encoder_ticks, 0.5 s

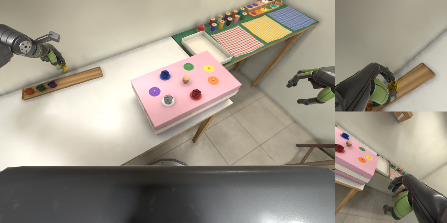R joints 119 121 -107 131 84 -54 -4, 342 -418 219, 26 1 -96, 93 25 26, 43, tips 15 18 124, 24 76 125, 6 76 125, -10 40 66, -21 39 59. L joints 75 69 -80 82 59 -56 46, 563 487 125, 1 0 -100, -92 -39 -1, 26, tips 14 -26 124, 23 -67 125, 6 -68 125, -10 -43 56, -22 -42 51. Torso joints 400. Base. Head 0 62. Camera 85 0 570, 47 0 -88, 0 -100 0
3404,3419,830,3542,3007,1437,2006,43,15,18,124,24,76,125,6,76,125,-10,40,66,-21,39,59,2900,2829,1135,2984,2724,1411,2566,26,14,-26,124,23,-67,125,6,-68,125,-10,-43,56,-22,-42,51,400,0,0,2048,2047,2752

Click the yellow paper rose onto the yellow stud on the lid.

3404,3419,830,3542,3007,1437,2006,43,15,18,124,24,76,125,6,76,125,-10,40,66,-21,40,59,2929,2813,1160,3081,2722,1336,2578,11,18,-60,110,22,-51,120,6,-51,119,-11,-42,56,-22,-42,51,400,0,0,2048,2047,2752
